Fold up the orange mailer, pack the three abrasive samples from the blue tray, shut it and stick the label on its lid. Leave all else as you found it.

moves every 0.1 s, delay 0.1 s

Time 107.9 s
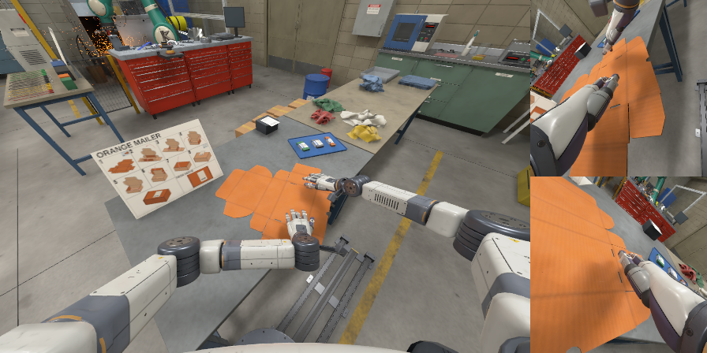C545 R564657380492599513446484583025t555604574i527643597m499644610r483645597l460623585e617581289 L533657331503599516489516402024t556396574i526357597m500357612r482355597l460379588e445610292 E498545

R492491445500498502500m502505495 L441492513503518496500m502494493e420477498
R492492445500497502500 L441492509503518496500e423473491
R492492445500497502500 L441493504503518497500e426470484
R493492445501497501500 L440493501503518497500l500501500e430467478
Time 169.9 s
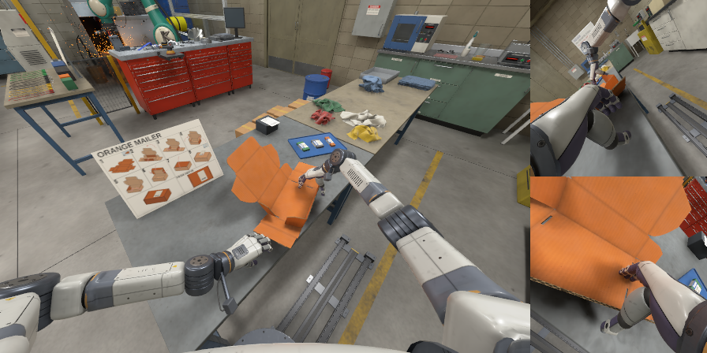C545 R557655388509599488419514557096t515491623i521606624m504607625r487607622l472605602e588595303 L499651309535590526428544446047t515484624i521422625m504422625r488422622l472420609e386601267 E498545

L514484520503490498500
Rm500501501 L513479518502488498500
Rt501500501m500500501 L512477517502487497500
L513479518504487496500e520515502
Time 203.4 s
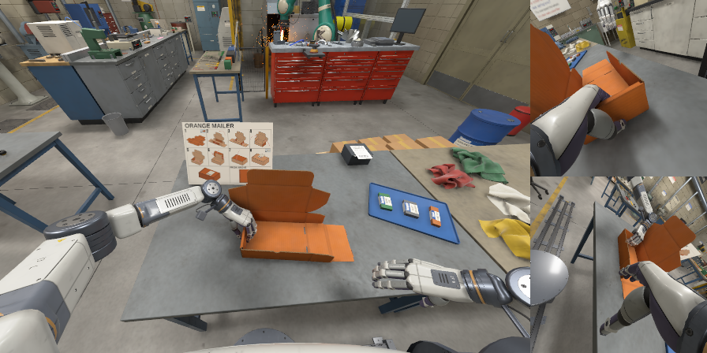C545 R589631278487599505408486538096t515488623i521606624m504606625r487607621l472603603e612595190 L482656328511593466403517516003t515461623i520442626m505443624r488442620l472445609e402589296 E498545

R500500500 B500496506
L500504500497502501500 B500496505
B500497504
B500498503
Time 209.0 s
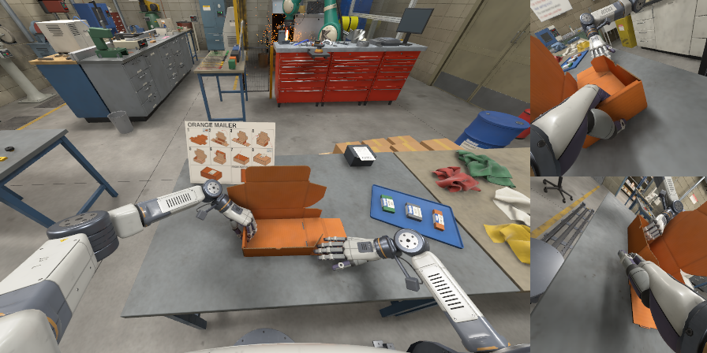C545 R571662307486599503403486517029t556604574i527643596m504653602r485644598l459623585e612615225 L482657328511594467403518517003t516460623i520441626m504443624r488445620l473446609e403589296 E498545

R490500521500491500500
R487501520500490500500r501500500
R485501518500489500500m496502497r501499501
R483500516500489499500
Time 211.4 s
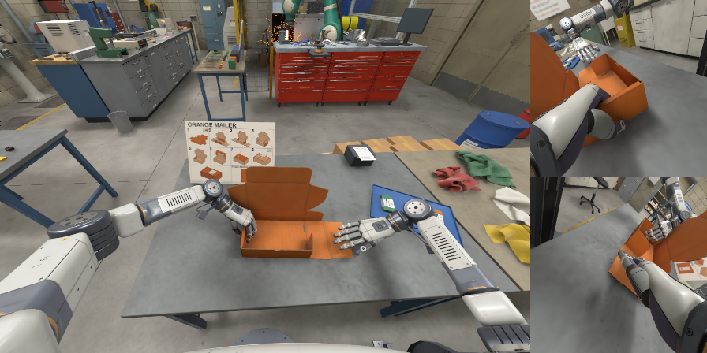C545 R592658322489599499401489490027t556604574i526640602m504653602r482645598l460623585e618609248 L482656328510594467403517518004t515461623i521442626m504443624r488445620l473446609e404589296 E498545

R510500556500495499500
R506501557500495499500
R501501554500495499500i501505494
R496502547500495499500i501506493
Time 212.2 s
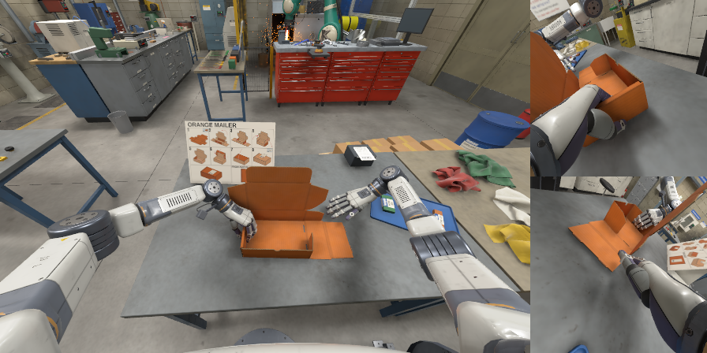C545 R590659356488599497403488478028t556604574i526641600m504653602r482645598l460623585e603600289 L482656328510594467403517518004t515461623i521442626m504443624r488445620l473446609e404589296 E498545

R466506511500497501500
R468506511500497501500
R479504507500498501500
hold
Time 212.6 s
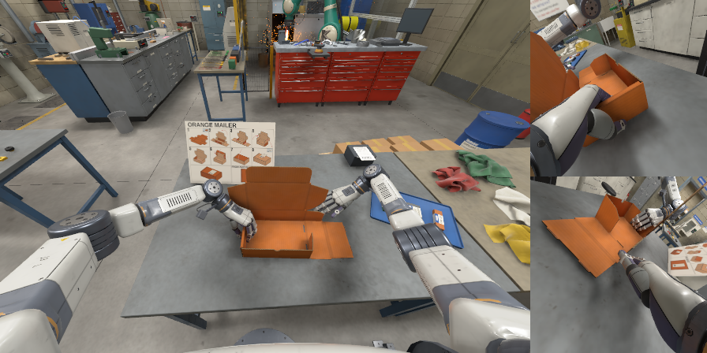C545 R578661360487599496404487475028t556604574i526641600m504653602r482645598l460623585e595600294 L482656328510594466403517518004t515461623i521442626m504443624r488445620l473446609e404589296 E498545

hold
hold
hold
R497500493500497500500
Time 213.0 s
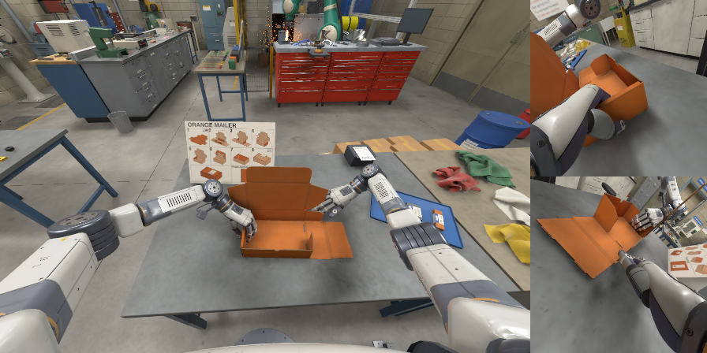C545 R577661360487599497404486474028t556604574i526641600m504653602r482645598l460623585e594600295 L482656328510594467403517518004t515461623i521442626m504443624r488445620l473446609e403589296 E498545

R495500486500494500500
R495501480
R497500479i501503496 Lt497478491m501502500
R499501478i501503495
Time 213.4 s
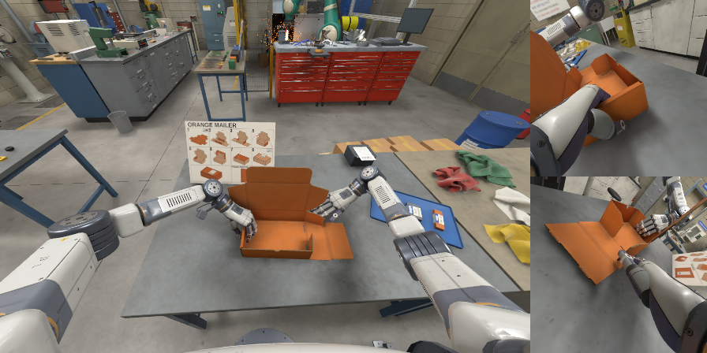C545 R575661356487599496406487469028t556604574i526641601m504653602r482645598l460623585e596604291 L482656328510594466403517518004t515461623i521442626m504443624r488445620l473446609e404589296 E498545

R499501479500502500500i502503495
R498501480499503500500i502503494
R497500480499505500500i503503494
R496500480500506501500i502502495
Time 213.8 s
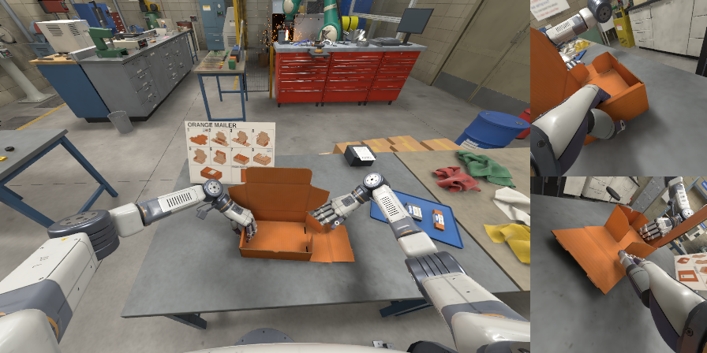C545 R575661347487599496405486472029t556604574i526643598m503653603r482645598l460623585e600609281 L482656328510594466403517519004t515462624i521442626m505443624r488445620l473446609e404589296 E498545

R494501479500508500500i500501499m503501499
R491501480500509500500i499498503
R490501482500510500500i499498504
R489500483500511500500i500500501m502502498
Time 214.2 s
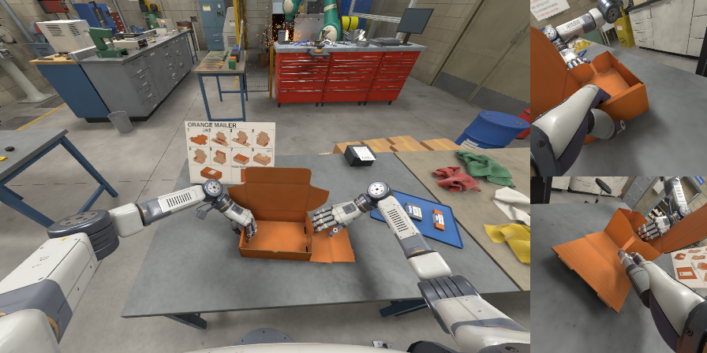C545 R572661339487599498402486484029t556604574i527643596m504653603r482645598l460623585e604614269 L482656328510594467403517519004t515462624i521442626m505443625r488444620l473446609e403589296 E498545

R487500484500512500500m502502498
R485500485500513500500
R483501487500513501500
R482501488500513501500m501502498
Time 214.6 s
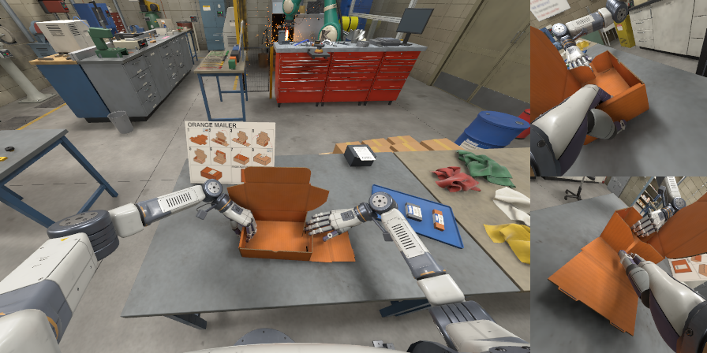C545 R567661332487599500401487501030t556604574i527644596m506654602r482645598l460623585e606617258 L482656328510594467403517518004t515462624i521442626m505443625r488444620l473446609e403589296 E498545

R482501489500513500500m500500499
R481500491500514500500m499499501
R480500492500514500500r500502498
R479500494500514500500
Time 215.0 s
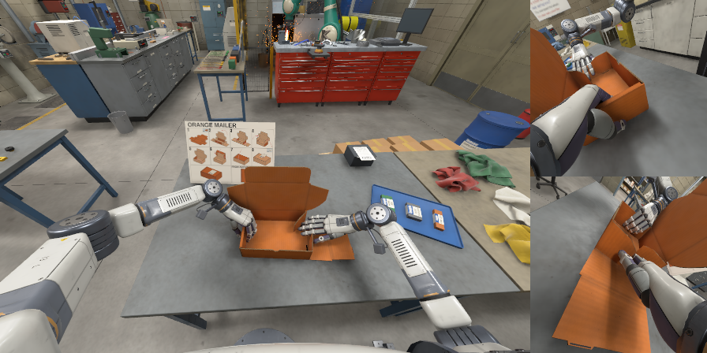C545 R560661328486599502403486519030t556604574i527644596m505654601r483644599l460623585e604620248 L482656328510594466403517518004t515462624i521442626m505443625r488445620l473446609e403589296 E498545

R480500495500513500500r500502497
R479501497500512500500
R480501498500510500500
R486500499500506500500r499501499
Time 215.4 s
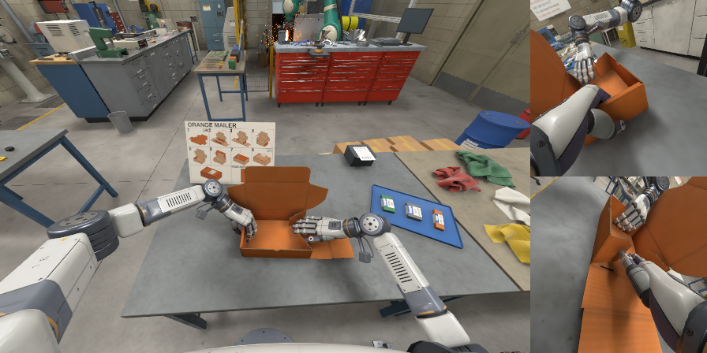C545 R552662326487599505408486536030t556604574i527644596m505654602r483645597l461623586e600623241 L482656328510594467403517518004t515461624i521442626m505443625r488445620l473446609e403589296 E498545

R497500501
R515500503500496499500r499500501l499501499
R530501507500491499500
R539500512500488500500r499499501
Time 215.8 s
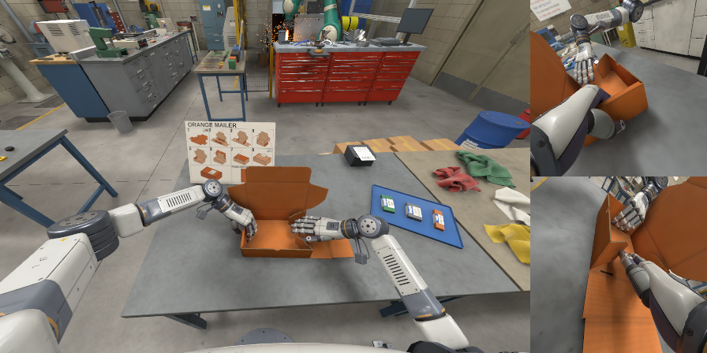C545 R553661327487599505408486536030t555604574i527644596m505654602r483646596l460623585e600624239 L483656328511594467403517518004t515461624i521442626m505443625r488445620l473446609e404589296 E498545

R539500516500488500500r499501499
R537499519500489500500r499501499
R535498518499491500500m499500500r500499500
R538493510499493499500r500499500
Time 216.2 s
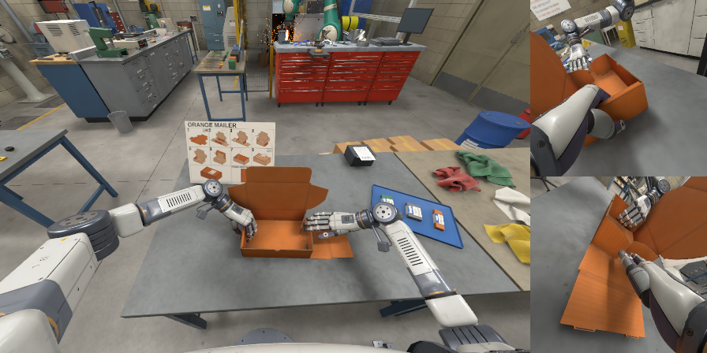C545 R566661332486599504404486523030t555604574i527644596m505654602r482647596l460623585e606619248 L482656328510594467403517518004t515461624i521442626m505443625r488445620l473446609e403589296 E498545

R542488499499495498500r500499500
R545483490500496498500
R546480485500498498500r500500501
R542476483500499498500
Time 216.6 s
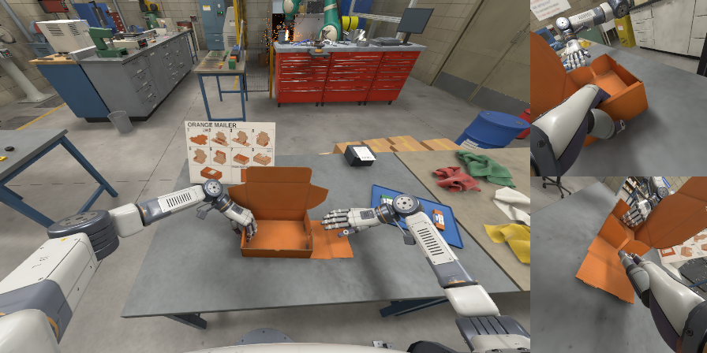C545 R582657333488599502402487515030t556604574i527644596m504654602r482645597l460623585e613613251 L482656328510594467403517518004t515461624i521442626m505443625r488445620l473446609e403589296 E498545

R536471482499499498500
R526463481
R517459482
R508471488
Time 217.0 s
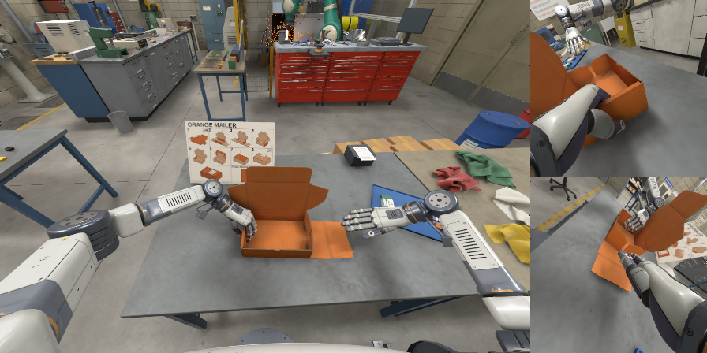C545 R598643324490599502401490514030t556604574i527644596m504654602r482645598l460623585e622605245 L482656328510594466403517518004t515461624i521442626m505443625r488445620l473446609e403589296 E498545

hold
hold
R500501501
hold
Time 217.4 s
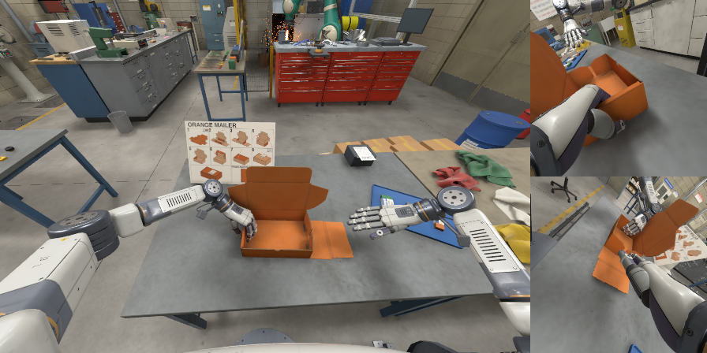C545 R599638322490599501401490514030t556604574i527644596m504654602r482645598l460623585e624602242 L482656328510594466403517518004t515461624i520442626m505443625r488445620l473446609e404589296 E498545

Rt503498501i499498502
Rt519481512i498490511m500493507r501498502l500499501
Rt521452530i496482517m500479516r502489510l502497504
Rt500424545i495473521m500466520r503482515l506491510
Rt457409540i496473517m500465515r504470519l510485514
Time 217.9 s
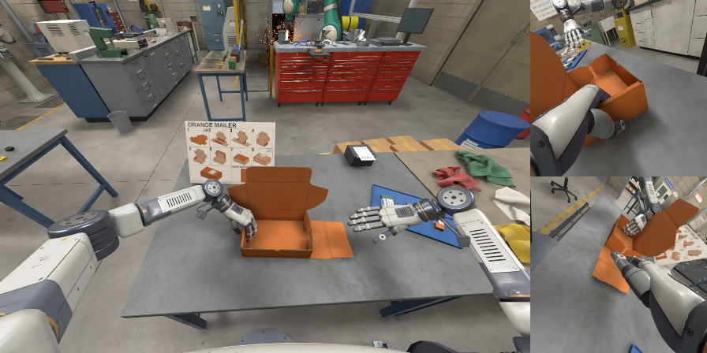C545 R599638322490599501401490514034t566596579i526639603m504650606r482644599l460623585e624602242 L482656328510594467403517518004t515461624i520442626m505443625r488445620l473446609e403589296 E498545

Rt445427522m500475508r503478513l510485513 Lt499478490
Rt457456505i499489505m500485503r502483508
Rt482480497r501490504l503495504
Rt492492497l501499501
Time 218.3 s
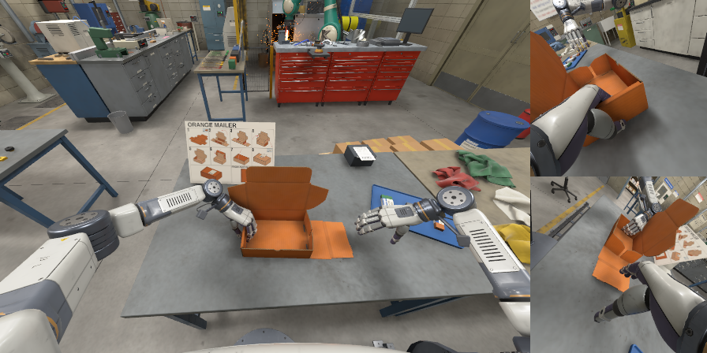C545 R599638322490599501401490514096t526495625i521609623m504609625r487613620l471605601e624602242 L482656328510594467403517518004t515461623i520442626m505443625r488445620l473446609e403589296 E498545

Rt493501500i500497501m500498500r501496501l501500500
R499496502501500504500t494514501i500483501m500487500r500487500l501492504 L500501499
R497490504502500510500t497517501i500484501 L500498499499500499500
R495488506502500514500i500487500m500488500r500489500 L499496499499500497500
